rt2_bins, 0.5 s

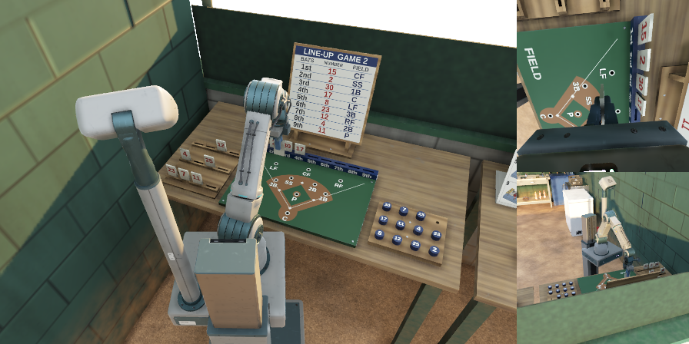R 560 -110 958, 0 0 -100, 93 -36 0, 5. Base. Camera -600 -130 1990, 70 7 -71, 4 -100 -5

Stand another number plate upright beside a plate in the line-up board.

0 152 41 112 127 127 126 255 128 128 128
